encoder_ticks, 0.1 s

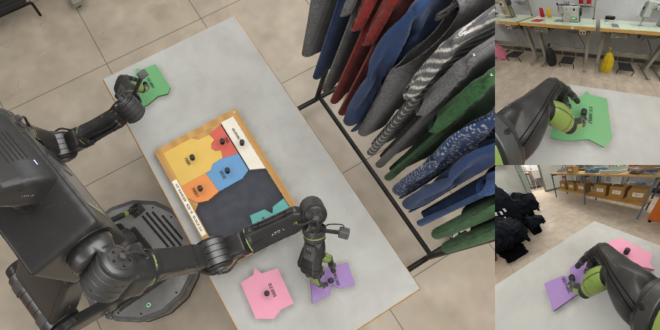R joints 37 15 14 65 -51 -111 141, 445 -564 53, 17 -61 -77, -96 -26 0, 17, tips 15 24 124, 15 69 126, 7 43 74, -10 40 66, -21 39 59. L joints 7 11 -21 120 -41 -113 119, 428 290 55, 58 16 -80, 26 -97 0, 17, tips 15 -24 124, 15 -69 125, 6 -43 74, -10 -40 66, -21 -39 59. Torso joints 416. Base. Camera 212 -477 1336, 21 24 -95, 74 -67 0
2466,2224,2208,2791,1471,788,3654,17,15,24,124,15,69,126,7,43,74,-10,40,66,-21,39,59,2129,2177,1808,3409,1581,766,3397,17,15,-24,124,15,-69,125,6,-43,74,-10,-40,66,-21,-39,59,416,0,0,2048

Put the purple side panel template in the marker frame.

2464,2212,2232,2774,1454,815,3661,17,15,25,124,15,69,125,7,43,73,-10,40,65,-21,39,59,2128,2177,1808,3409,1581,767,3397,16,15,-24,124,15,-69,125,6,-43,74,-10,-41,65,-21,-39,59,416,0,0,2048
